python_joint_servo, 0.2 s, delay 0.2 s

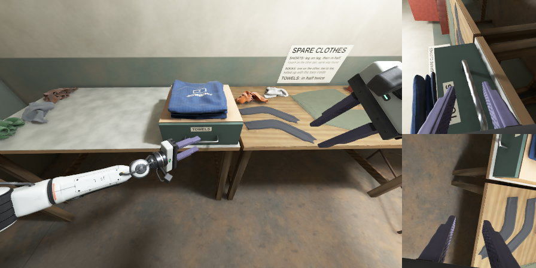R joints 135 76 -107 126 -83 90 -42, 414 -320 1099, 39 1 -92, 92 2 39, 50. L joints 51 43 -85 95 -74 -9 46, 573 22 883, 64 -74 -21, -14 16 -98, 50. Torso joints 367. Base. Head 0 43. Camera 153 0 1341, 73 0 -68, 0 -100 0
right.servo_j([2.352, 1.332, -1.871, 2.207, -1.456, 1.564, -0.726])
right.gripper.move(0.050)
left.servo_j([0.899, 0.752, -1.490, 1.664, -1.299, -0.161, 0.796])
left.gripper.move(0.050)
torso.move(0.367)
base.move(0.000, 0.000, 0.000)
head.move(-0.001, 0.752)

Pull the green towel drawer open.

right.servo_j([2.353, 1.319, -1.866, 2.164, -1.412, 1.610, -0.757])
left.servo_j([0.923, 0.664, -1.495, 1.573, -1.265, -0.152, 0.773])
head.move(-0.003, 0.752)
